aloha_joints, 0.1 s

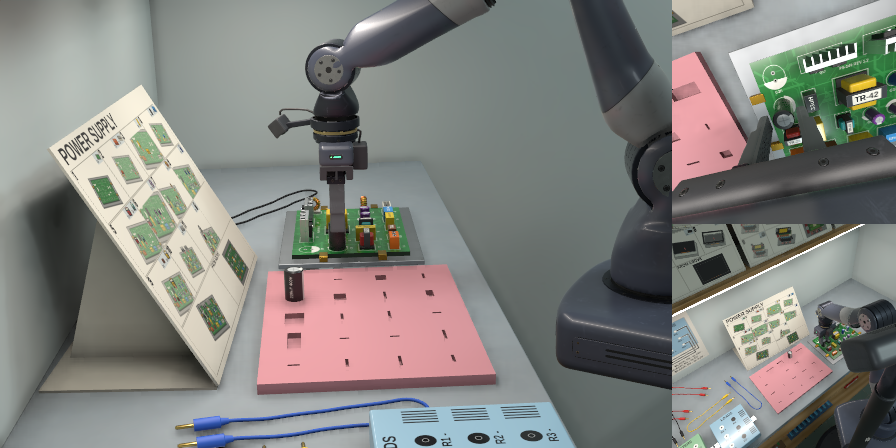R joints -21 34 84 0 61 -11, 491 165 60, 1 0 -100, 53 -85 0, 33. Torso joints 455. Camera -205 1293 453, 50 -81 -29, -85 -52 -3
[-0.366, 0.588, 1.474, -0.003, 1.072, -0.185, 0.30, 0.455]

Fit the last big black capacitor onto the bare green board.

[-0.375, 0.553, 1.445, -0.003, 1.136, -0.177, 0.30, 0.455]
